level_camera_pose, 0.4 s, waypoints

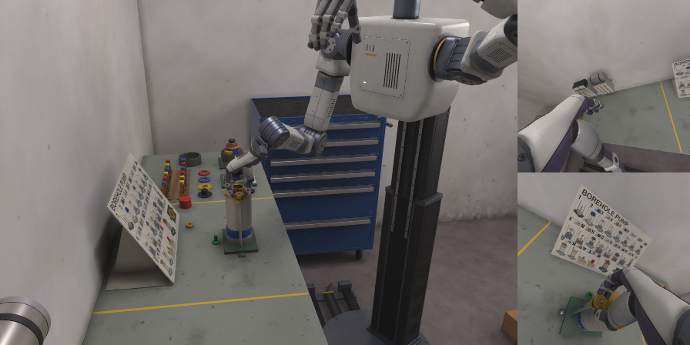R -65 580 1222, 0 100 -1, -99 0 17, 21, tips 15 28 124, 24 64 125, 6 63 125, -10 43 56, -22 42 51. L 147 93 870, 0 100 0, 79 0 61, 96, tips 15 12 123, 21 -106 124, 4 -106 125, -13 -107 122, -28 -104 102. Base. Camera 1589, 0 39 92, 100 1 0
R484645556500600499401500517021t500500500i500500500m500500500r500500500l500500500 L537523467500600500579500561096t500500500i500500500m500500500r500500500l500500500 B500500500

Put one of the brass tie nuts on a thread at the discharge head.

R483645556500600500402500518032t500495500i500506500m500505500r500499500 L537523468
